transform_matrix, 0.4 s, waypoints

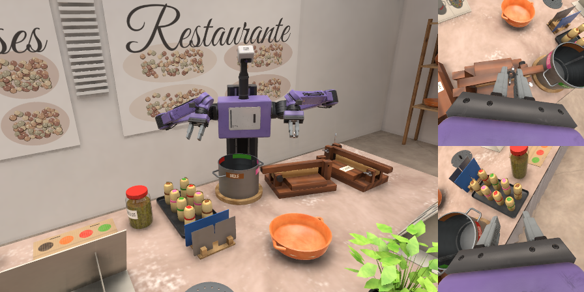R 535 -284 266, 65 -27 -71, -38 -93 0, 50. L 544 209 268, 70 -10 -71, -14 -99 0, 18. Base. Camera 1898 -143 752, -93 -1 -37, 0 100 -3
right matrix: 0.657 -0.378 0.653 0.535 -0.265 -0.926 -0.269 -0.284 0.706 0.004 -0.708 0.266; gripper: 0.050
left matrix: 0.701 -0.140 0.700 0.544 -0.096 -0.990 -0.102 0.209 0.707 0.004 -0.707 0.268; gripper: 0.018
base: 0.000 0.000 0.000

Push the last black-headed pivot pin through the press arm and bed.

right matrix: 0.657 -0.378 0.653 0.535 -0.265 -0.926 -0.270 -0.283 0.706 0.004 -0.708 0.266
left matrix: 0.701 -0.140 0.700 0.543 -0.096 -0.990 -0.102 0.209 0.707 0.004 -0.707 0.268; gripper: 0.000
base: 0.000 0.000 0.058
